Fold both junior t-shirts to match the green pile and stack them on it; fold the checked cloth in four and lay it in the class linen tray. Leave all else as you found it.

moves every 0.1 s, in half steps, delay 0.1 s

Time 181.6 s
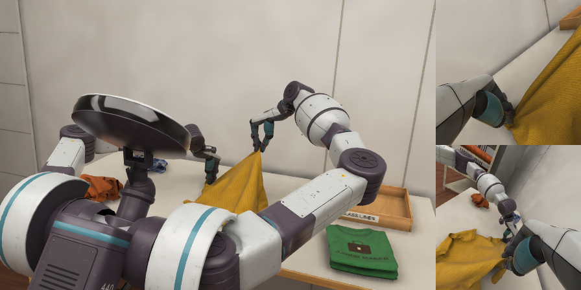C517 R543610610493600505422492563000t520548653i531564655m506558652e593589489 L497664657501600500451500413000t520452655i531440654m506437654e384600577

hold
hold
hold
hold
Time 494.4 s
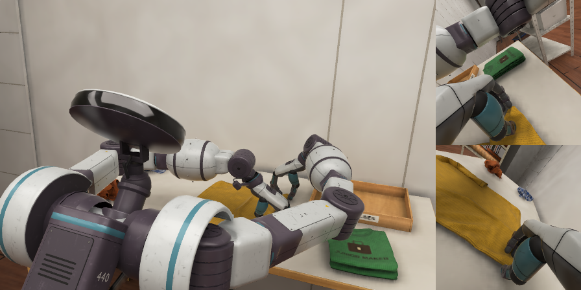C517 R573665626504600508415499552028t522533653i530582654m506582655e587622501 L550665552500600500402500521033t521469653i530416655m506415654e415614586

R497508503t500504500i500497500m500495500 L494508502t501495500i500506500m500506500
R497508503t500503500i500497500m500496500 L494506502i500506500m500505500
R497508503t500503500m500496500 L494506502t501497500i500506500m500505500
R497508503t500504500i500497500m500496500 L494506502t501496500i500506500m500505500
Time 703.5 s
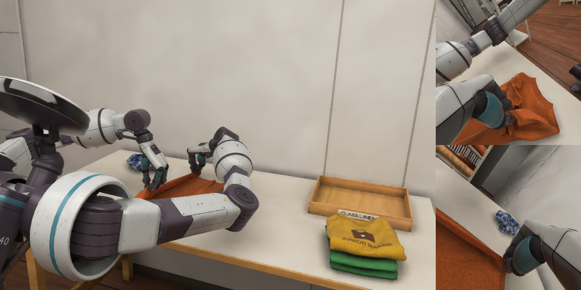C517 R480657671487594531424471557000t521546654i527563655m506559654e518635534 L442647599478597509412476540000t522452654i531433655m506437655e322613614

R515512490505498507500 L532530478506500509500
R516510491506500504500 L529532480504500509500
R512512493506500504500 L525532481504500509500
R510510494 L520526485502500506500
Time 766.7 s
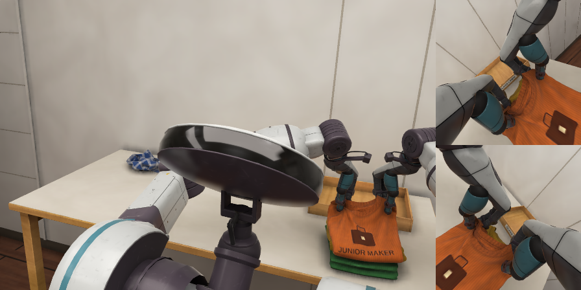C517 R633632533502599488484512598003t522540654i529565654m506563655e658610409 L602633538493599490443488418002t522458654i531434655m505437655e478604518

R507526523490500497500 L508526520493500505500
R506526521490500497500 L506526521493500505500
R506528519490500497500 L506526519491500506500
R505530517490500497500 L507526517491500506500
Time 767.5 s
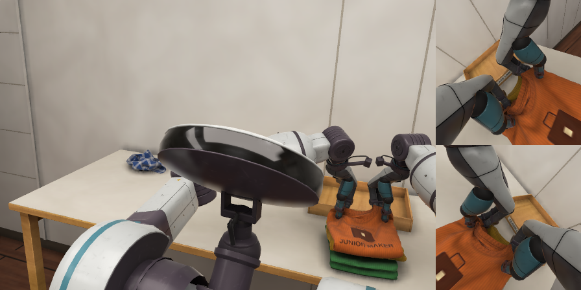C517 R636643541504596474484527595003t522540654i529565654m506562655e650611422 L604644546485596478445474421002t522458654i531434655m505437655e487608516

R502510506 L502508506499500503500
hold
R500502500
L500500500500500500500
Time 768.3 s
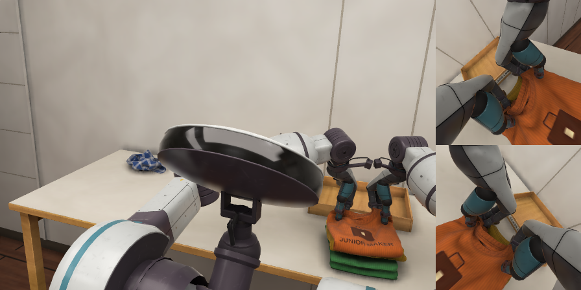C517 R636646542505596472485529595003t522540654i529565654m506562655e649611424 L605646547483596476446471421002t522458654i530434655m505437655e488608516

R502502506504502500500t499492499i501518501m499522501 L500500504503498497500t499509500i499482501m500482501
R500500504t499476500i500532501m499534501 L500500506t499525500i499469501m501467502
R500502504504500500500t499472500i500528500m500529500 L502500506504498499500t499529500i500473500m501466499
R500502506505502502500i500521499 L502502506505498496500t500521499i500479498m501478498
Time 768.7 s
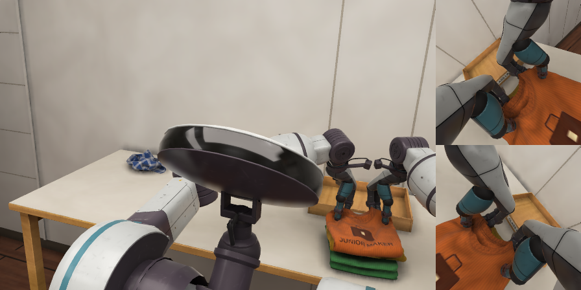C517 R636646543504596474486526595040t522527654i530588656m505588656e649612424 L605646548485596478446474420039t521472654i530412656m505414657e488608516

R502502506505502502500t500493499i500509499m500508498 L501502504t500508499i500491499m500491498
R502500506t500499500i500504500 L500500506504500499500t500501500
R501502504504500500500 L502500506504498499500
R500502506504502500500m500501500 L501500504503498497500i500501500
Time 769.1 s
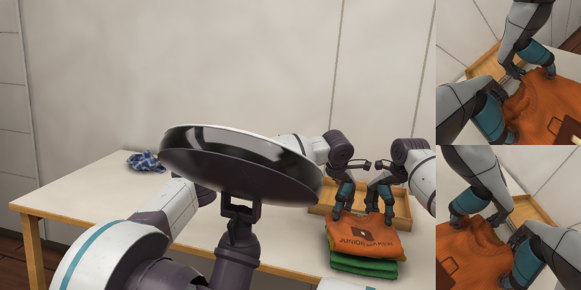C517 R637646545503597477486523596065t521515653i530601655m505600654e649613423 L605647549487597481446477419066t521486653i530399655m506399654e487609516

R500502506504502500500 L501502504505500496500
R500500506504502500500 L502500506
R501500504504502500500 L502502506504498499500
R503500503504500500500 L501500504503498497500
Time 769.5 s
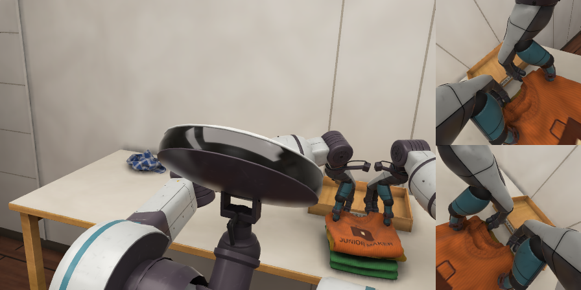C517 R637647546502598480487520597065t521515653i530601655m505601654e650614422 L606647551489598484446481418065t521485653i530400655m506399654e486609517

R502502506505500502500 L501502504503498497500
R500502506505502502500 L500500506506498498500
R500502506504502500500 L502502506
R501502504504500500500 L501502504503500497500
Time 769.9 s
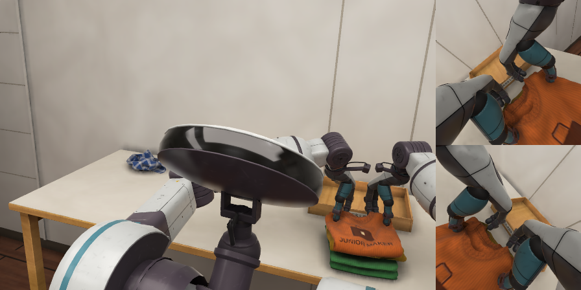C517 R637647547501599484488516598065t521515653i530601655m505601654e650615421 L606647552491599487447484416065t521485653i530400655m506399654e485609517

R501502504504500500500e504496494 L501502504503500497500
R500502506504502500500 L500500506504498499500
R500500506506502500500 L500500506506498498500
R500500504 L501502504
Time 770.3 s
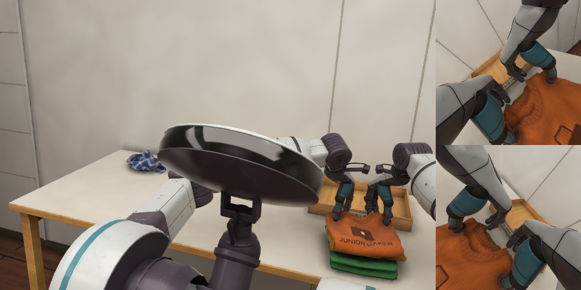C517 R637647549501599487489513599065t521515653i530601655m505601654e651614420 L607647553493599489448487416065t521485653i530400655m506399654e484610517

R501500502503500501500 L501502504501500497500
L501500502
hold
hold
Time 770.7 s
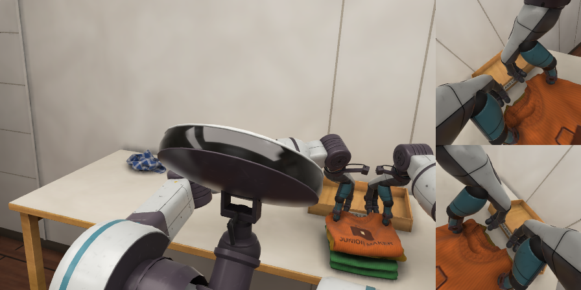C517 R637647549501599489489511599065t521515653i530601655m505601654e651615420 L607647553495599490448489416065t521485653i530400655m506399654e483610517

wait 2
R501488504 L501488504502498499500
R502472506502500499500 L501472508
R501454504504500499500 L499456507504500499500e504470500
R502446499504500500500 L495446504
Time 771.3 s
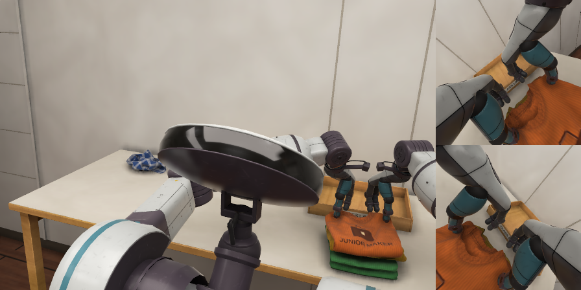C517 R638644550501599490489510599065t521515653i530601655m505601654e651614420 L607644555495600491448490415065t521485653i530400655m506399654e484609517

R503440490504500500500 L491440499504500499500
R503442480504500500500 L484442493504502499500
R504446473504498500500 L478446489504502499500
R503450471504496500500 L475450486504502499500
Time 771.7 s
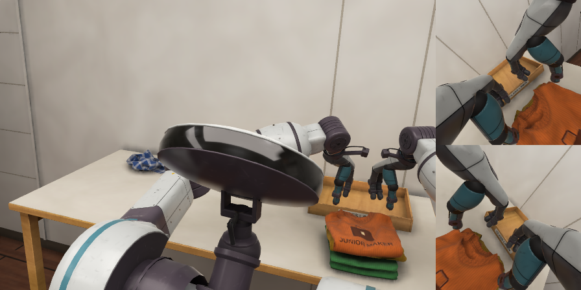C517 R638631548501600493489507599065t521515653i530601655m505601654e652610419 L604631554496600494447493415065t521485653i530400655m506399654e482603517

R501454470e516482474 L472456483504504499500e469476504
R497460471503498501500e514482475 L467458483504504499500
R494462470503498501500e513488473 L460462482503502497500
R494464470504498500500e514492471 L457466479501502497500
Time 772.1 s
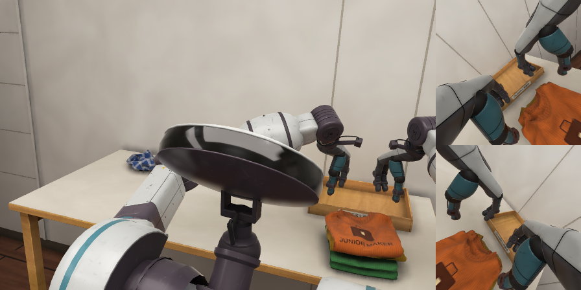C517 R638621541501600496487504599065t521515653i530601655m505601654e655607413 L598621551498600498445497416065t521485653i530400655m506399654e475598518

R494470468503498501500 L452470476502502499500
R491474467503496501500 L451472474502502499500
R491480473 L457478479502502499500
R494488481501498502500 L468486485500502500500
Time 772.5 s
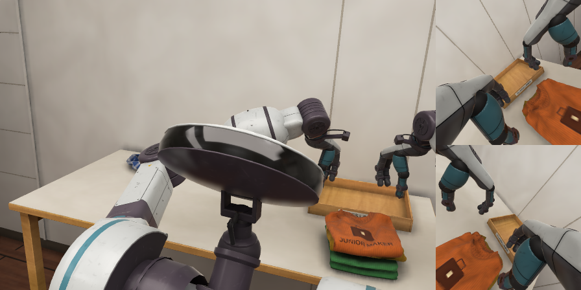C517 R636615534501600500484500599065t521515653i530601655m505601654e658605407 L588615545500600500444500417065t521485653i530400655m506399654e464596520

R496496491 L484496493
R501500497
hold
L500500500
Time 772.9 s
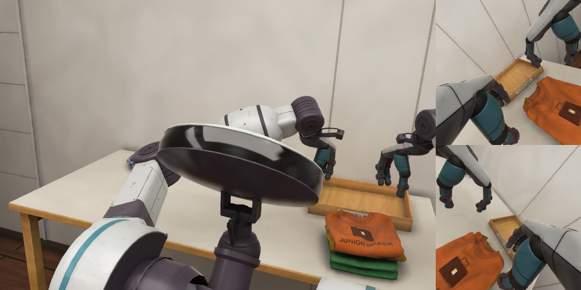C517 R636614532500600500484500599065t521515653i530601655m505601654e659605405 L585614544500600500444500417065t521485653i530400655m506399654e460596520

L499498498
hold
R498500501
L500500500
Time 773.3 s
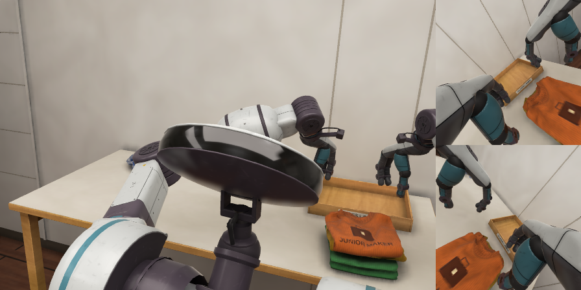C517 R636613532500600500484500599065t521515653i530601655m505601654e659605405 L584613544500600500444500417065t521485653i530400655m506399654e460596520

hold
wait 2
B500502500
B501504500
B502506500
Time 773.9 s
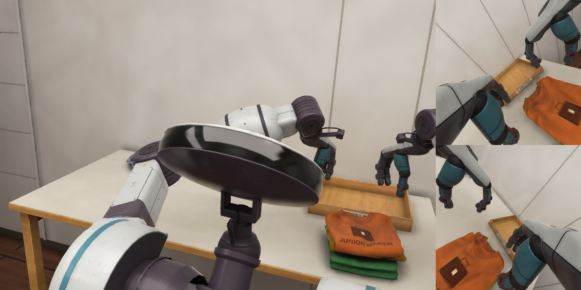C517 R636614532500600500484500599065t521515653i530601655m505601654e659605406 L584613544500600500444500417065t521485653i530400655m506399654e460596520

B503508500
L498500501 B503510500
B503512500
B504513500
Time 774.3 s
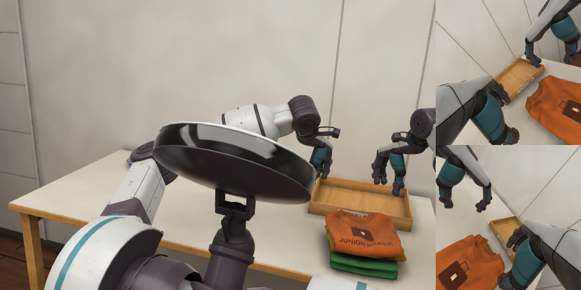C517 R633614535500600500484500599065t521515653i530601655m505601654e656605408 L582613546500600500444500417065t521485653i530400655m506399654e457596522

B505515500
B505517500
B505519500
B506521501
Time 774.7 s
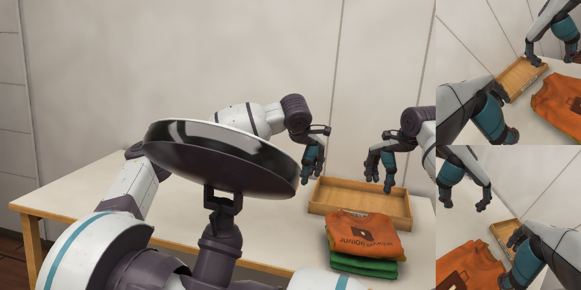C517 R628614539500600500484500599065t521515653i530601655m505601654e651605413 L577613551500600500444500417065t521485653i530400655m506399654e452596527

B507522501
B507524500
B507526500
B508527500
